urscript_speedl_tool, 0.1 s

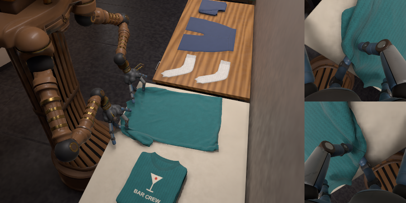R -182 1296 1035, 48 87 -14, -83 50 25, 20, tips 0 -22 179, 137 0 164, 1 18 179, -137 0 165. L -84 1294 1377, 47 87 -14, 83 -50 -26, 21, tips 0 22 179, 140 0 163, 0 -19 179, -137 0 165. Base. Camera 2131, 0 72 70, 100 0 0

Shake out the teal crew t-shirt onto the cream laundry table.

speedl(in_tool([0.000, 0.000, 0.000, 0.00, 0.00, 0.00]), a=5) # right
rq_move(193) # right
set_thumb([0.000, 0.043, 0.007]) # right
set_index([0.005, 0.000, -0.010]) # right
set_middle([0.009, -0.060, 0.010]) # right
set_ring([0.000, 0.000, 0.000]) # right
speedl(in_tool([0.000, 0.000, 0.000, 0.00, 0.00, 0.00]), a=5) # left
rq_move(194) # left
set_thumb([0.000, -0.040, 0.003]) # left
set_index([0.000, 0.000, 0.000]) # left
set_middle([0.006, 0.048, 0.016]) # left
set_ring([0.021, 0.000, 0.013]) # left
set_base([0.000, 0.000, 0.00])
